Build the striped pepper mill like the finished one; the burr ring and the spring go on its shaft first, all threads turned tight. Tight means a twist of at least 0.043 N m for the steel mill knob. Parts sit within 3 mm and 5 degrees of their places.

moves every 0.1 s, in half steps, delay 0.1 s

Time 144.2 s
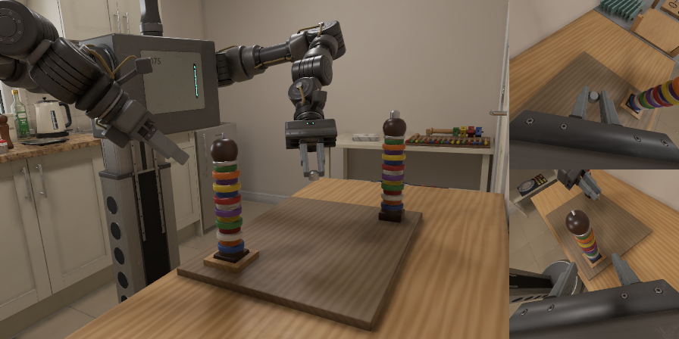C512 R465527414561570538553500415063e360477394 L528543439495569428400501508021e556469541

L415418484500510500500
L414418483500510500500
L414418483500510500500
L410424483500510500500
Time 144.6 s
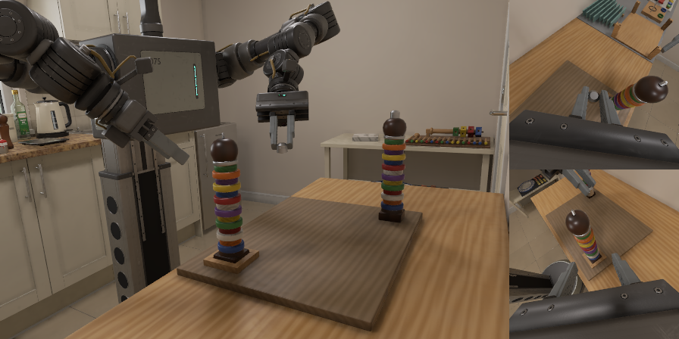C512 R465527414561570538553500415063e360477394 L511527435490569429401500514021e549457536

L404436482500512500500e450446465
L400450482500512500500
L407470482
L423488486500504500500
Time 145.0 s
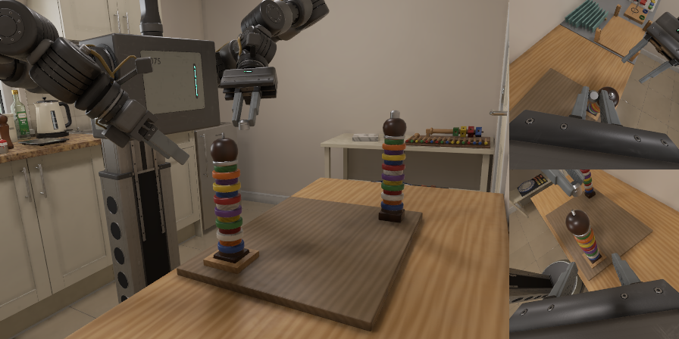C512 R465527414561570538553500415063e360476394 L492515432485570430402500522021e540447529

L454498491
L483502496498502501500
L500500500
hold
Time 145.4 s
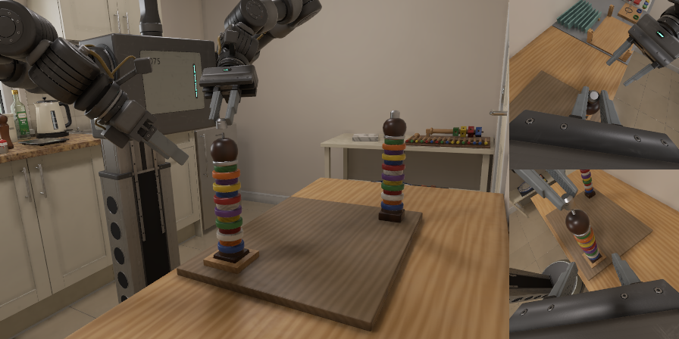C512 R465527414561570538553500415063e360477394 L484514430484569430403500523021e534445523

hold
hold
hold
hold
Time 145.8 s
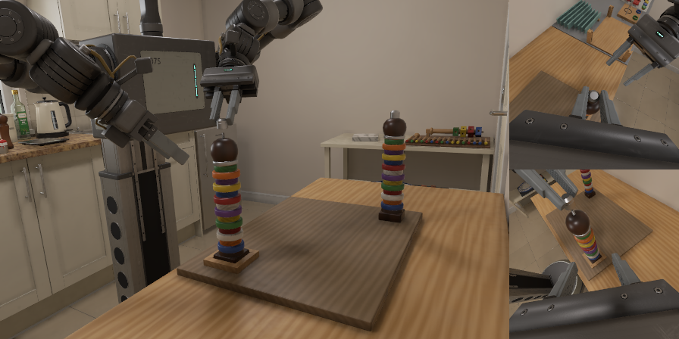C512 R465527414561570538553500415063e360477394 L484514430483569430403500523021e534445523

hold
L500504500
L498510501
L498516501
L500516500
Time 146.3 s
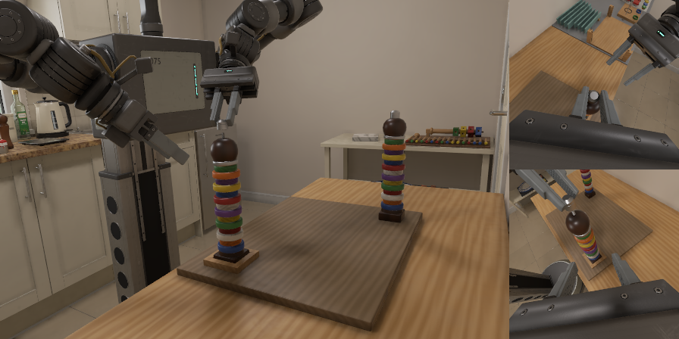C512 R465527414561570538553500415063e360477394 L484515430483569430403500523021e534446523

L501514502
L501512502502502499500
L498508501500516500500
L498504501500532500500
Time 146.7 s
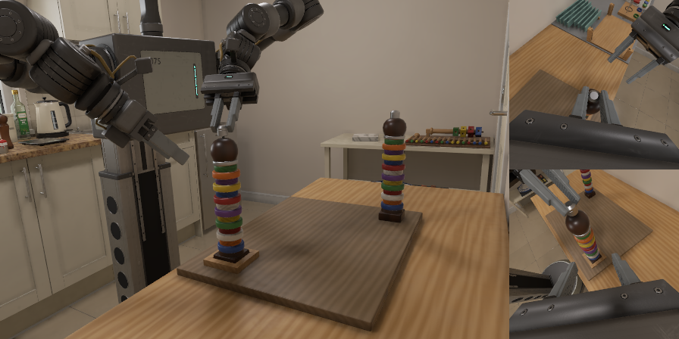C512 R465527414561570538553500415063e360477394 L484518430483569430403500523021e535448523

L499504503501542502500
L499504503503544501500
L498504501502544499500e510512505
L497504502500542500500
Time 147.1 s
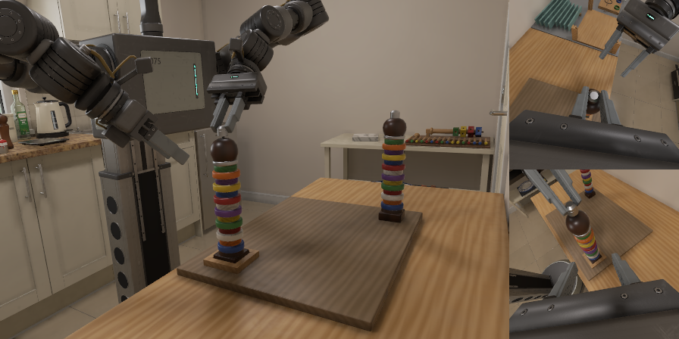C512 R465527414561570538553500415063e360477394 L483518430467569436411500546021e539452525

L499504503500528500500
hold
hold
hold
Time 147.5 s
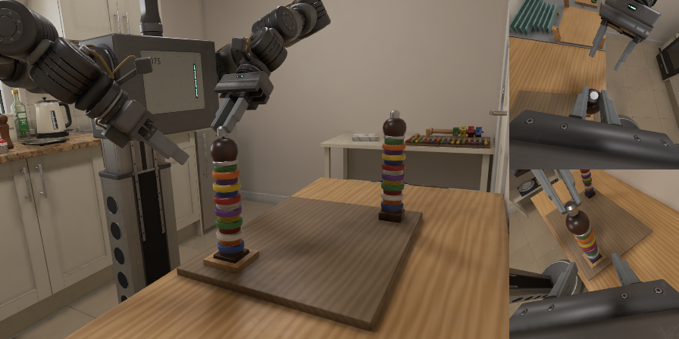C512 R465527414561570538553500415063e359477394 L483518431455569443422500562021e540453526

L498504501502500499523
hold
hold
hold
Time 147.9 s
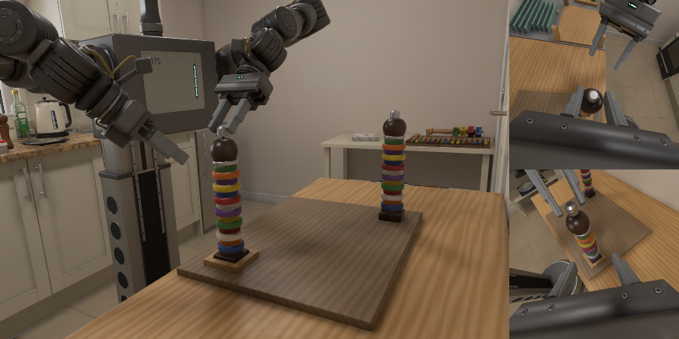C512 R465527414561570538553500415063e359477394 L483519431455570444422500562043e540453525

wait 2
R500496500497498499500
R500482500482484502500
R501466502463466504472 L503498505
R508448509443446507500 L516488523
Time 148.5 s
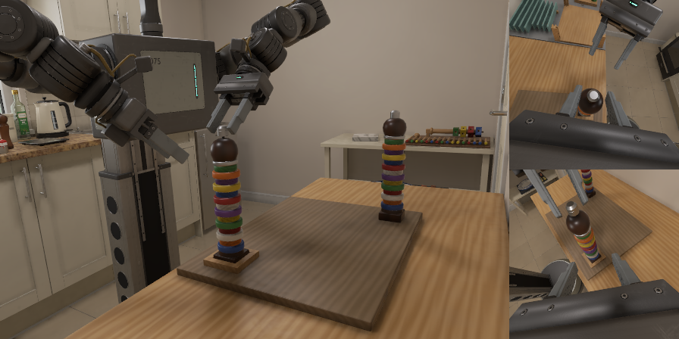C512 R465526414560571537556497417063e360476394 L483519431456570444422500562044e540453525

R518440517434432510500e595410491 L533478543500498500500
R531444530433422513500e625392500 L541470555500488500500
R541456540436416518500e644388512 L538470554500474500500
R547472549444412523500e656384533 L530472549498466501500
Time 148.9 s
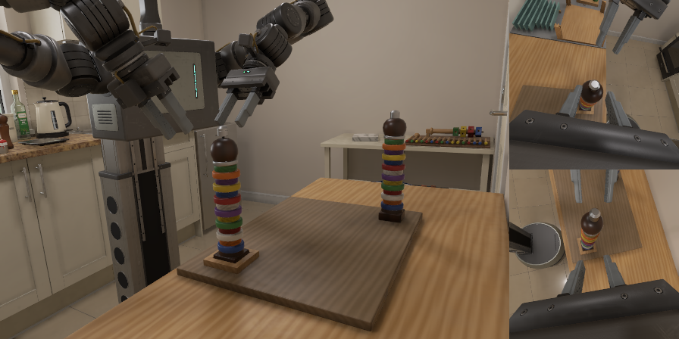C512 R468516416541587526585473454035e377460392 L488515437457570443420500560044e544450532

R549484549450410526500e659374559 L526474545500462500500
R551492548457408529500e659378583 L526472545500462500500
R551496548462412530500e651390600 L524470546500464500500
R542506542475434525500e618430585 L524472546500470500500
